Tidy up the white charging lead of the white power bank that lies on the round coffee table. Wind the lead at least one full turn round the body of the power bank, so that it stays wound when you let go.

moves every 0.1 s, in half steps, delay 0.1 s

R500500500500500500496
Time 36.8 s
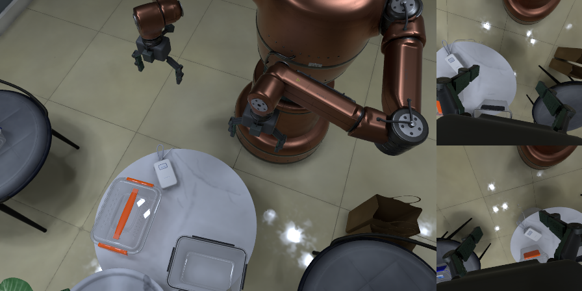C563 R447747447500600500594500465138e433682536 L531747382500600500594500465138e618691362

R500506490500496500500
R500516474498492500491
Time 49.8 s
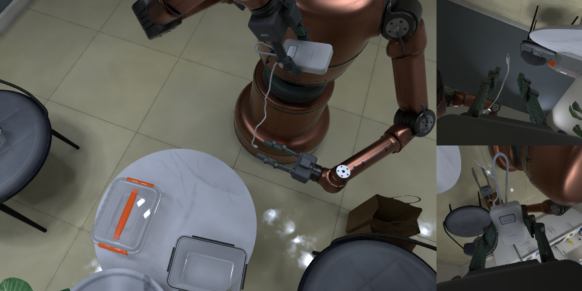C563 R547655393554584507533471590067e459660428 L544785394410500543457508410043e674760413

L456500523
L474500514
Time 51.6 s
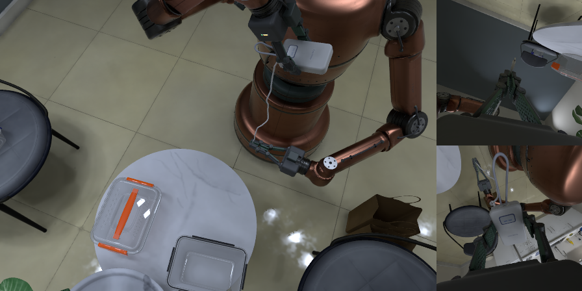C563 R547655393554584507533471590067e459660428 L535785398410500543457508410002e670762413

hold
hold
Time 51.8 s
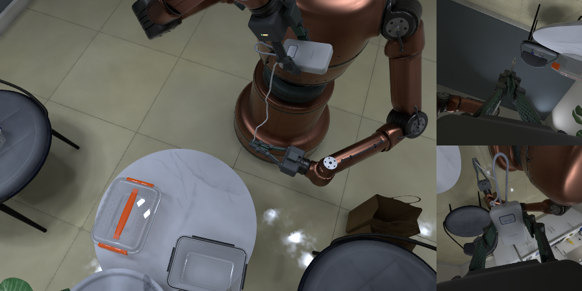C563 R547655393554584507533471590067e459660428 L535785398410500543457508410002e670762413

hold
hold
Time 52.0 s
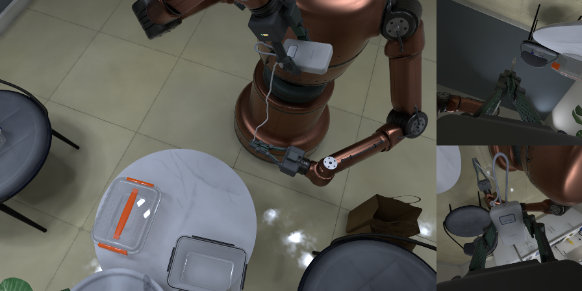C563 R547655393554584507533471590067e459660428 L535785398410500543457508410002e670762413

hold
hold
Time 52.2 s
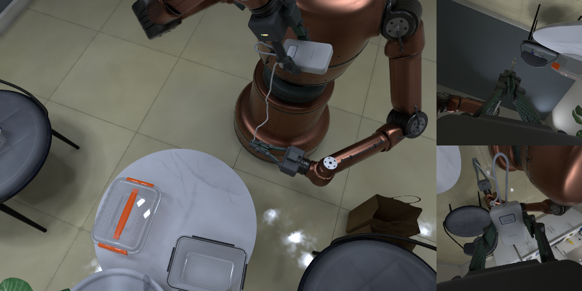C563 R547655393554584507533471590067e459660428 L535785398410500543457508410002e670762413

hold
R494516500498500502500e488492514 L510486500498500498500
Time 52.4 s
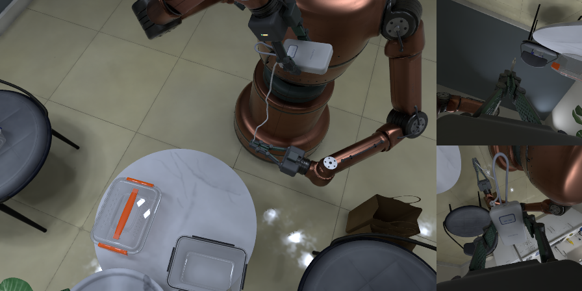C563 R547655393554584507533471590067e459660428 L535785398410500543457508410002e670762413

R486536498498500506500e476492526 L520474498496500496500
R476564492496502512500e470506528 L530456494492500492500
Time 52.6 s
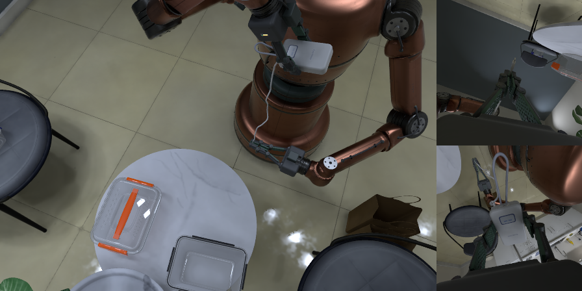C563 R547655393554584507533471590067e459660429 L535785398410500543457508410002e670762413

R468582488494502516500e470522524 L536444495488500488500
R458606479492504520500e470540520 L538434493486502484500
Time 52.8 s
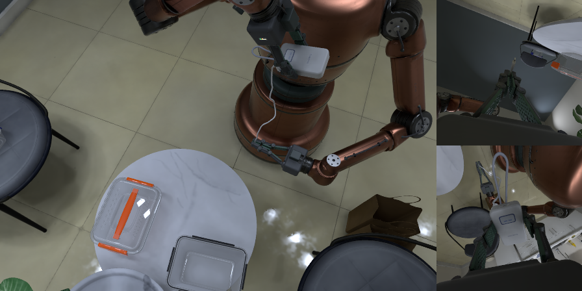C563 R545659393552585506534473590067e457659431 L538782398410503543458508410002e673759412

R450620473492502522500e470548518 L536430493484502480500e563414441
R446630471492502522500e472552520 L530430498482502476500
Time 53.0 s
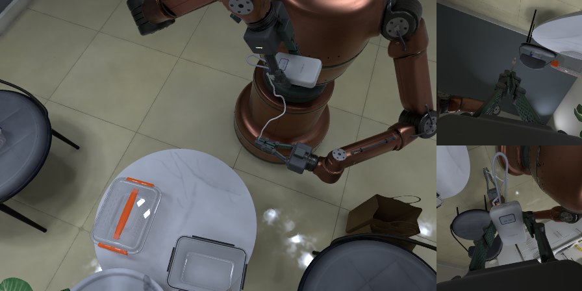C563 R542667391547588504536477590067e454662433 L541777397410508542458506409002e679754409

R446634469492502522500 L524436502480502474500
R446636469492502522500 L520444508480502470500
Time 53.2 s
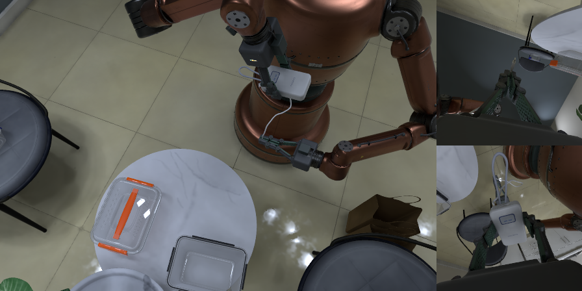C563 R538678389542591502538481591067e452667434 L543772397411516542458505409002e683747404

R446634471492502522500 L516450510478502468500
R446634471494502520500 L510454512479502464500
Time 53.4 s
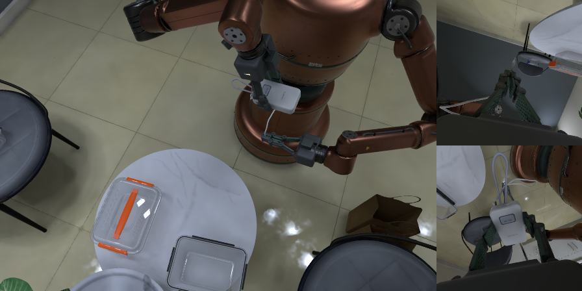C563 R534689386536593499539485591067e450671436 L545767397413526542458503410002e687738398

R448636473494504520500 L504452512477502460500
R450636473492504520500 L498444512477502458500
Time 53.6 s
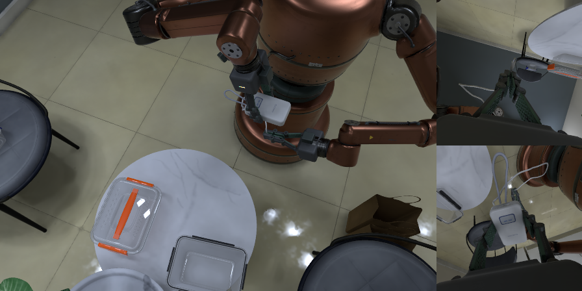C563 R530700384531595497541489591067e448676437 L546764398416536540457502410002e688730392

R452636475492502520500 L492432510477500456500
R454636479492502516500 L482414508477500456500
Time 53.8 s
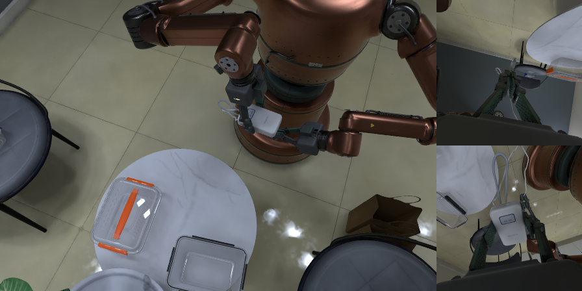C563 R526711381526597496542493590067e446682439 L546760399421549538457501410002e687723387

R458638483496502512500 L472398502477500454500
R462636491 L460390489477500454500
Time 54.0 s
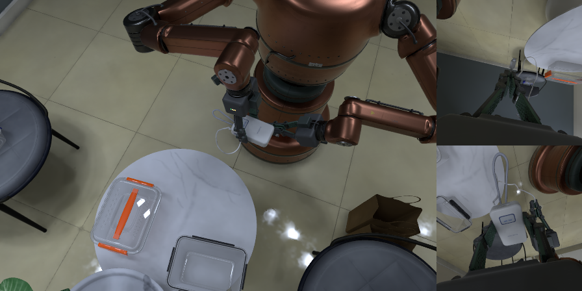C563 R522722379520598493543497590067e445687440 L545754400428560535457500410002e682717381

R468630500498500504500 L450388475479500456500
R480600514 L441396449483500464500
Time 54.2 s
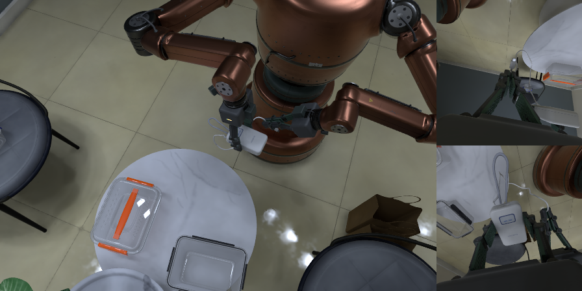C563 R519734378518598493543499590067e444693443 L542745399437571531456500410002e673710373

R494568526498500500500 L433410425486500472500
R503534538 L429440401
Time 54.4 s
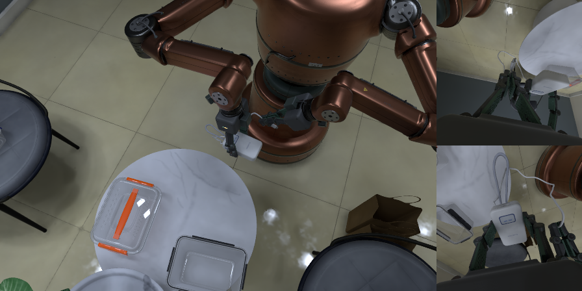C563 R516744378517598492543499590067e443698446 L538736396445579527457500410002e661701366

R513514546 L426470387494500492500
R515496550 L426496377500498504500
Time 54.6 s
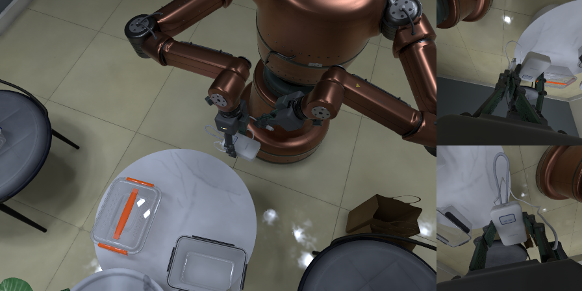C563 R516748381517598492543500590067e442700448 L532730389451583524456501410002e652695363

R517482552 L428514375506498516500
R515464550 L432540381512498526500
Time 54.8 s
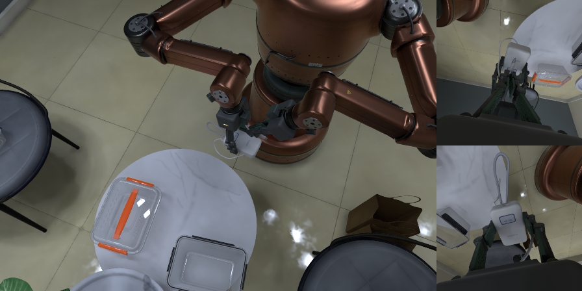C563 R518748385517598492543500590067e441701450 L526729379452584525456501410002e646694362

R513452544 L436566393515498536500e488580514
R510440532 L445596419517498542500
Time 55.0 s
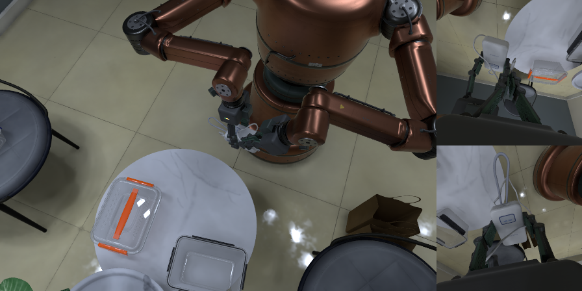C563 R519746389517598492543500590067e440700451 L520731370447580527456501410002e642697362

R502432522 L455618443519498546500
R498430510 L466634471519496544500
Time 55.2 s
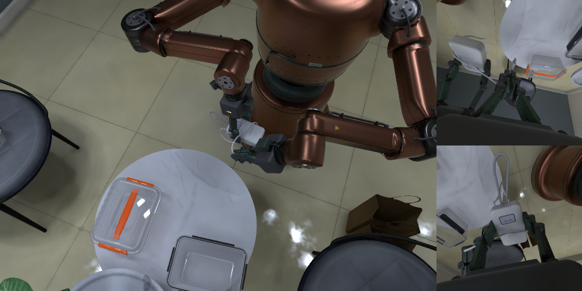C563 R520742392517598492543500590067e439697452 L515737362439573531456501410002e641704363

R494432502 L474644494517496542500
R488434494 L482646514517496540500
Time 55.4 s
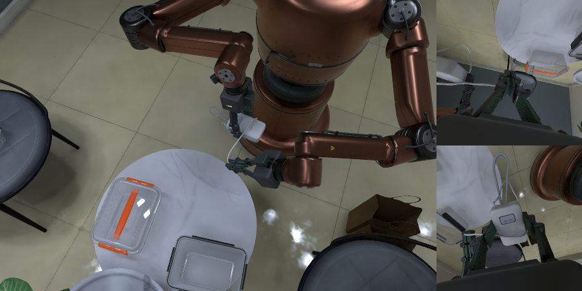C563 R520737393517598492543500590067e439694451 L512747359431563535456501410002e642715366

R484434486 L490646532515498540500e511634574
R478432478 L497638550517498538500
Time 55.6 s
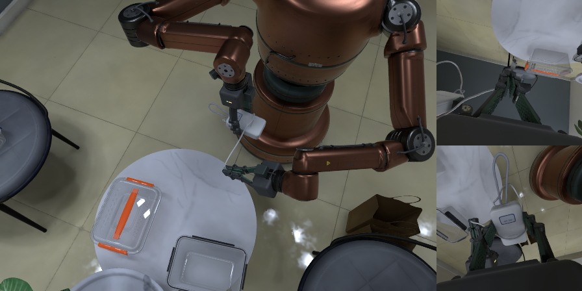C563 R519732393518598492543500590067e439691451 L510759359424553538456501410002e642726371

R474436470 L503628568515498536500
R467452457 L517604590514498526500
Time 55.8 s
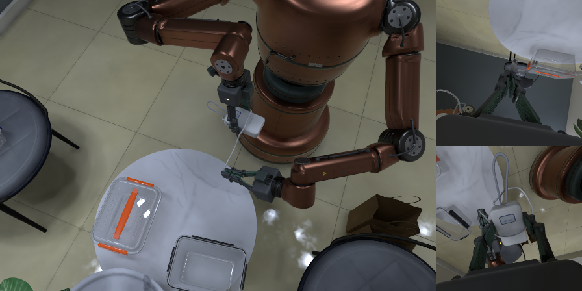C563 R517727392518598492543499590067e439688450 L510770362419543540456500410002e643736377

R461474447 L526578610508498516500
R455506439500498500500 L538546627502498504500e577542555
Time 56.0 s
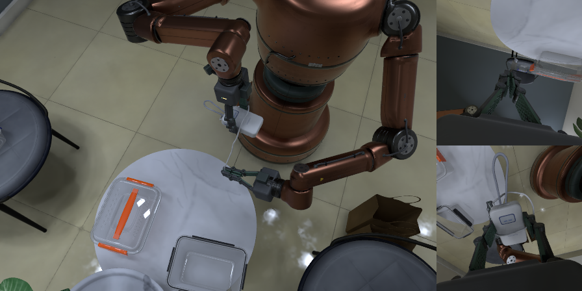C563 R515722389518598492543499590067e439686450 L510780369415533541457500410002e644746385

R451534435 L544518635498496496500
R449558433498496500500 L544480633496496490500
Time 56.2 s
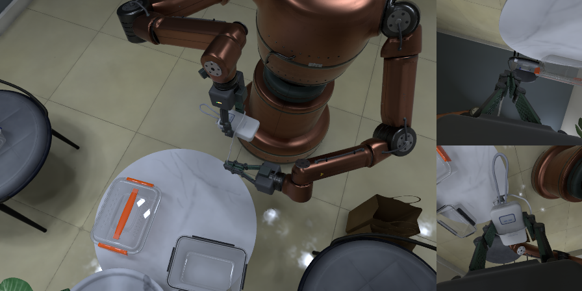C563 R512721384518598493543499590067e440686449 L513785378414531541457500410002e649751390

R451572435498494500500 L538446629494496486500
R455586441498492500500e504540498 L530416614490496480500e556472493
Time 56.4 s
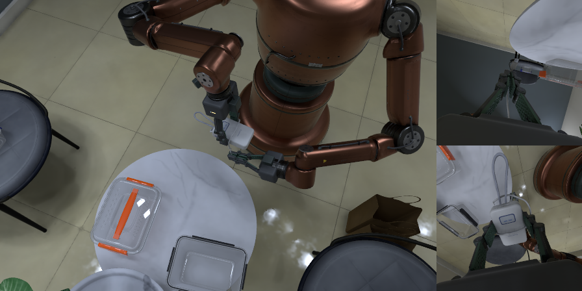C563 R507726378518598493542498591067e440688448 L516785389414534539459500409002e657751392

R459602447498492502500e506546500 L525400600488494474500e526480490
R463616457498492502500e504552506 L517400572487492466500e490484480
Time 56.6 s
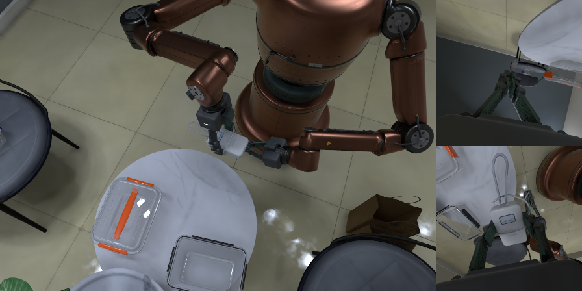C563 R504732373519598494540498592067e441691447 L519780398416539537460500408002e663748392

R468624470498492500500e504560510 L507410542485490460500
R472630482498492500500e504568516 L494424506483490456500
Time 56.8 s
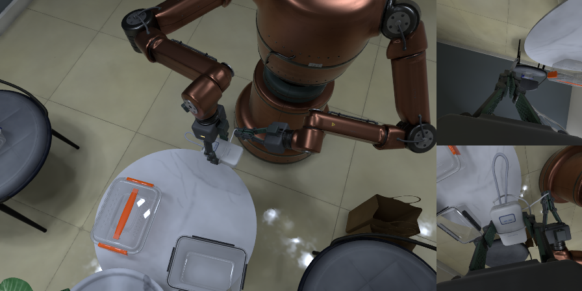C563 R500741369518598494538498592067e441695447 L521772406419548534461500408002e664747391

R474634494498492500500e506576522 L480440480483490454500
R478634508498492500500 L465460453483492452500
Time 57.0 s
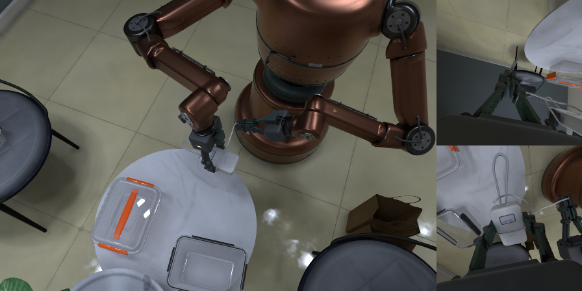C563 R498751367519598494536498593067e442700448 L521765408424558529464500407002e659745387

R482634522498492500500 L453482435483492454500
R481630534498492502500 L443508413483494460500
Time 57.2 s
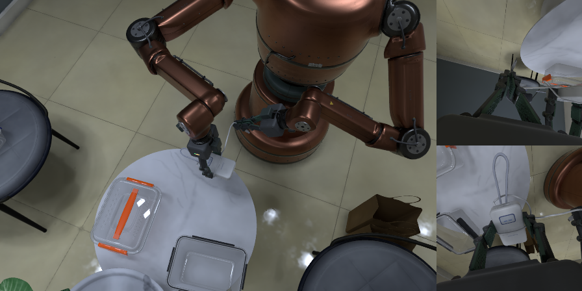C563 R496762367519598495534499594067e442707450 L519761405432569525466500406002e650739380

R483626540498492500500 L437528399484498468500
R487610538 L438542397480510482500
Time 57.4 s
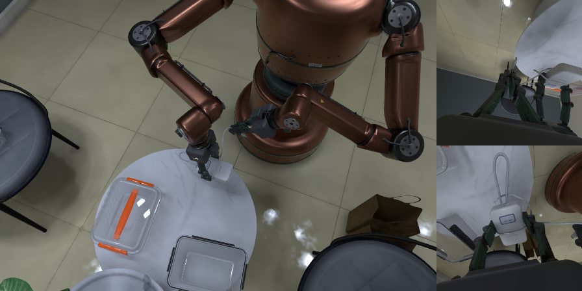C563 R495773369519598495532499595067e442712453 L514761399441578520468500405002e640733375

R489592534500494500500 L443550405476524494500
R492572526 L451554417472534502500
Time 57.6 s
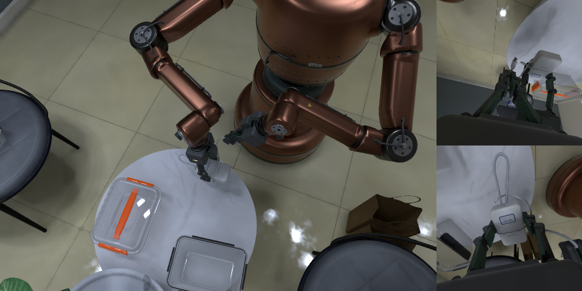C563 R493783373519598495530499596067e442716457 L509764390447583518467499406002e632728372

R492560520 L459556425470540506500
R492552514500498500500 L465560431470542508500
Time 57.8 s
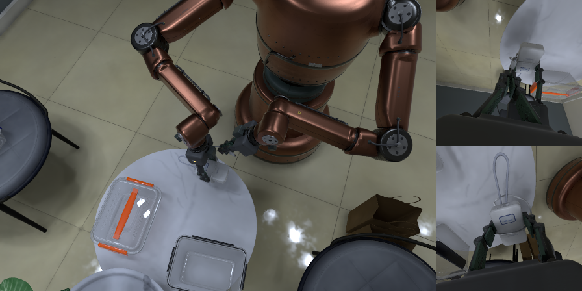C563 R493790375519598495528499596067e442719459 L505768383449584516459493409002e627726371

R492550510 L469562436470544510500
R494546506 L471562440472544510500
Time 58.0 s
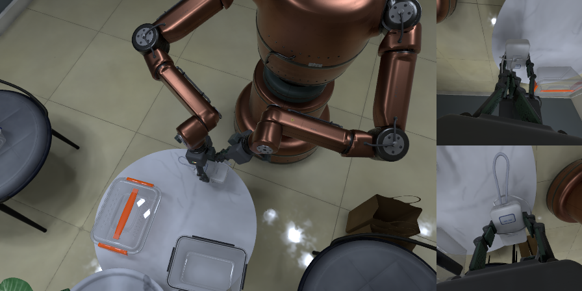C563 R492795376519598495528499596067e442721460 L502773377450585516449485416002e624725371

R494544504 L473562444472544510500
R494542500 L477562448472542508500
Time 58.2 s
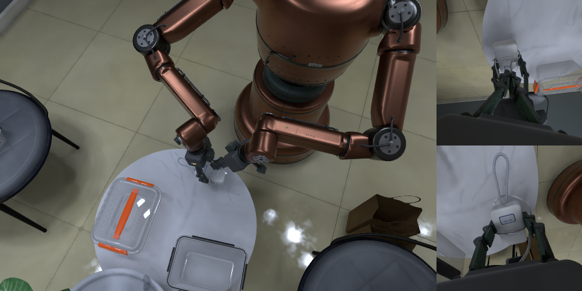C563 R491799377519598495528499596067e443723461 L499778372449585515439477424002e622725371

R492538498 L479560452472542508500
R494536496498498500500 L481558454472542508500
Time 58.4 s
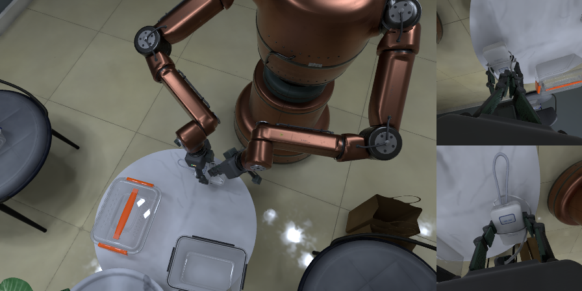C563 R491802377519598496527499596067e443724461 L497783368449585515431471434002e619724371

R496534498 L483558456472544510500
R498532500 L485558460472544510500
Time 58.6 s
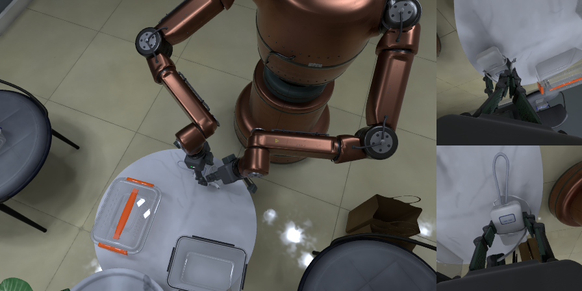C563 R490806376519598495527499596067e444726461 L496788364450585515424465445002e617724372

R498528500 L487560462472544510500
R500526500 L487560464472542510500
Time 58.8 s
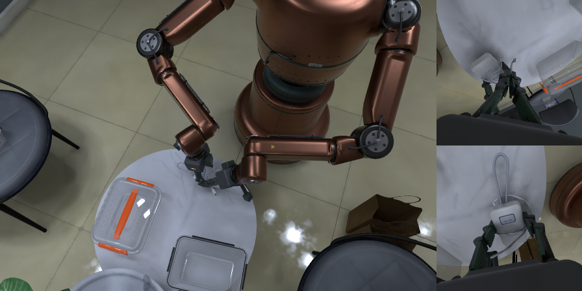C563 R490809376519598495527500596067e445727461 L494793361449585515419459457002e614725373

R500524500 L487562466472542510500
R500520500 L488558472474540510500
